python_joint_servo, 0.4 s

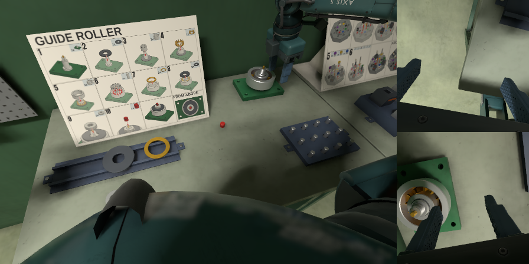R joints 112 54 -122 81 -84 83 -65, 515 -413 125, -1 -18 -98, -100 1 1, 59. L joints 104 91 -97 133 -85 96 -138, 300 353 145, 0 0 -100, 0 -100 0, 110. Torso joints 395. Base. Head -17 52. Camera 102 -22 466, 59 -18 -78, -29 -96 0
right.servo_j([1.953, 0.940, -2.125, 1.416, -1.474, 1.451, -1.143])
right.gripper.move(0.059)
left.servo_j([1.820, 1.584, -1.685, 2.318, -1.479, 1.671, -2.402])
left.gripper.move(0.110)
torso.move(0.395)
base.move(0.000, 0.000, 0.000)
head.move(-0.299, 0.901)

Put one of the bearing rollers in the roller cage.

right.servo_j([1.985, 1.178, -2.152, 1.770, -1.615, 1.401, -1.305])
right.gripper.move(0.024)
